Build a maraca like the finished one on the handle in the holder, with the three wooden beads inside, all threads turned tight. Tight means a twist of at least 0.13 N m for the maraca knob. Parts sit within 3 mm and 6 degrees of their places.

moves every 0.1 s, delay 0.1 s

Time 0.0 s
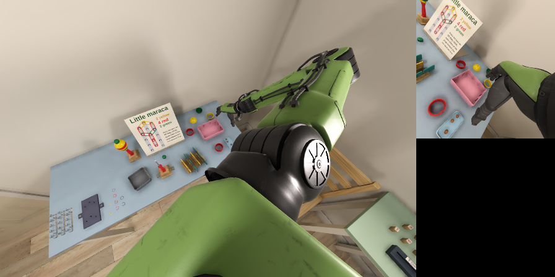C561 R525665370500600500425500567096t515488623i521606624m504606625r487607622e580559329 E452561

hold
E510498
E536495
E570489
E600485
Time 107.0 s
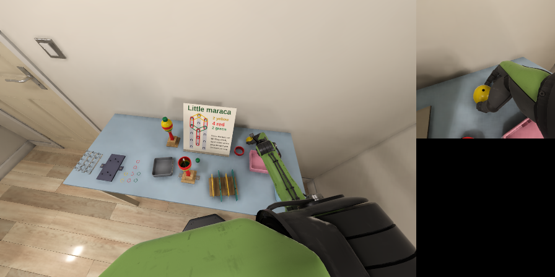C555 R566671365466584543578500563030t515515624i515576625m506543566r490541558e577628256 E488555

R500466473500503500500
R500466464500503500500
R500468461500503500500t501512498m500501498r500501499
R501474461
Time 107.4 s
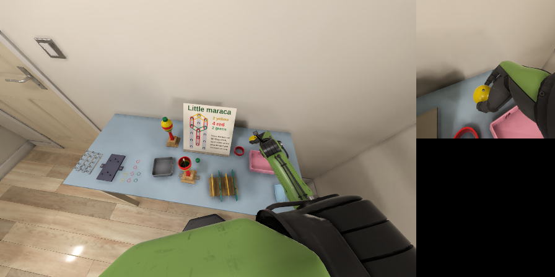C555 R566659354468584544580500559030t515515624i515576625m506543564r490542557e588622247 E488555

R501479462
R501485465500498500500
R501491469500497500500
R500496481500497500500
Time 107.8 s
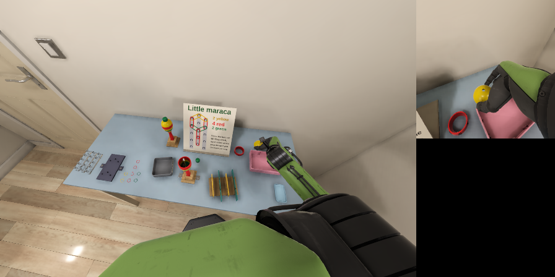C555 R567650338467584544580500560030t515515624i515576625m506544563r490542556e602610239 E488555

hold
R499501499
hold
R500500500500500500500
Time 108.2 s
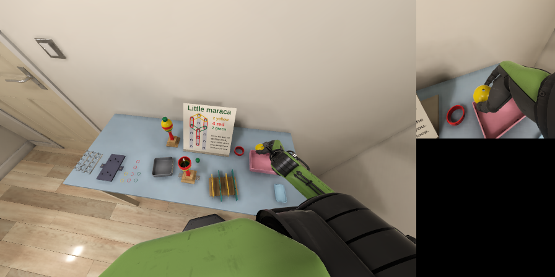C555 R567650336467584543579500561030t515515624i515576625m506544563r490542556e604608238 E488555

R500497500e500497500
R500491500e500491500
R500484500e500484500
R500477500e501479501
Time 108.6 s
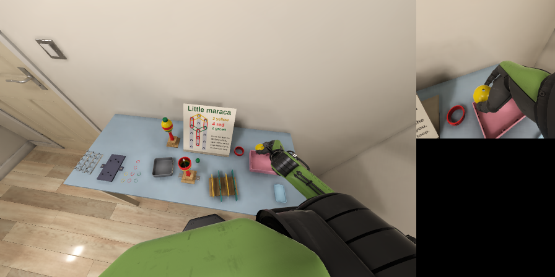C555 R567650336466584543579500561030t515515624i515576625m506544563r490542556e604606238 E488555

R500472500e502475502
R500471500e502474502
R500475500e501476501
R500477500t502512499m500501500r500501499e500477500
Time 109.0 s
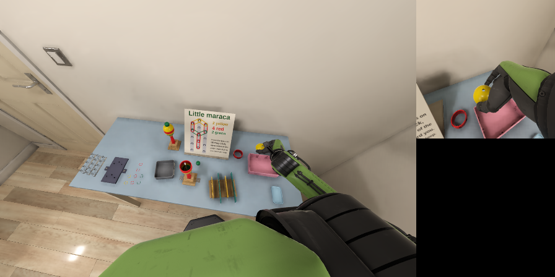C555 R567649336467584544579499561030t515515624i515576625m506544563r490542556e605607238 E488555

R500476500e500477500
R500476500e500477500
R500476500e500477500
R500477501e500477500
